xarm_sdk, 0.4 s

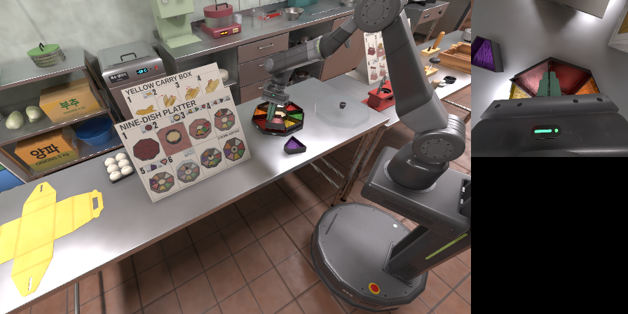R 630 64 65, -2 39 -92, 100 3 0, 2. Base. Camera 208 771 670, 47 -50 -72, -78 -63 -7
arm.set_servo_cartesian([629.7, 64.0, 64.6, -179.7, -22.9, 91.6])
arm.set_gripper_position(15)
base.move(0.0, 0.0, 0.0)

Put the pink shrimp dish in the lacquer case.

arm.set_servo_cartesian([629.5, 63.8, 54.5, -179.7, -22.9, 91.6])
arm.set_gripper_position(0)
base.move(-0.1, -0.1, 0.0)
